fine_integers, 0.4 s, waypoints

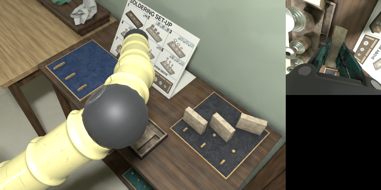R 747 -255 134, 0 0 -100, 98 -18 1, 24. Camera 199 -687 977, 49 36 -79, 60 -80 0
74682,-25461,13370,24087,20082,29,2353

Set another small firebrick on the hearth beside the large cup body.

71341,-20228,12574,24134,20125,25,1321
